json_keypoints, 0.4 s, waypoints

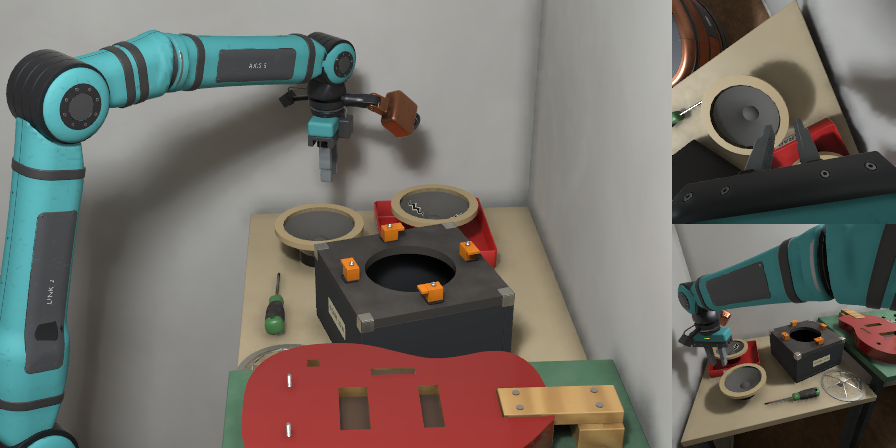R 751 100 906, 0 0 -100, 78 63 0, 28. Base. Camera -357 -1456 1814, 52 72 -47, 81 -59 -2
{"arm": {"points": [750.9, 100.1, 1025.8, 732.2, 85.1, 905.8, 769.5, 115.2, 905.8]}, "base": [0.0, 0.0, 0.000]}

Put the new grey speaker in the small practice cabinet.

{"arm": {"points": [750.0, 99.2, 955.3, 731.3, 84.2, 835.3, 768.6, 114.2, 835.3]}, "base": [0.1, 0.1, 0.000]}
